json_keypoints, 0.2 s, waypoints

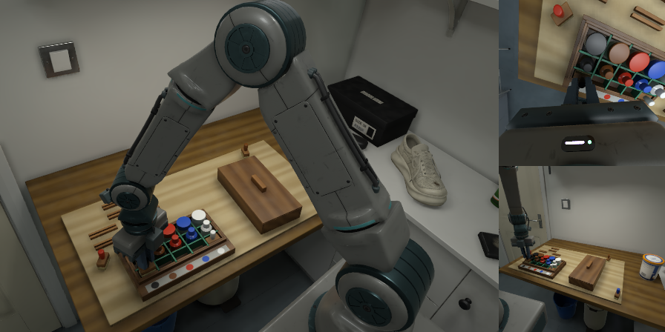R 462 184 82, 0 0 -100, 33 -95 0, 12. Base. Camera -8 389 787, 52 -55 -65, -67 -74 9
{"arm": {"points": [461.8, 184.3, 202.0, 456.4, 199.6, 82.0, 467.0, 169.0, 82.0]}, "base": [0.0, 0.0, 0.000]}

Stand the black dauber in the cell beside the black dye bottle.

{"arm": {"points": [461.6, 184.4, 184.7, 456.6, 198.3, 64.7, 466.4, 170.6, 64.7]}}
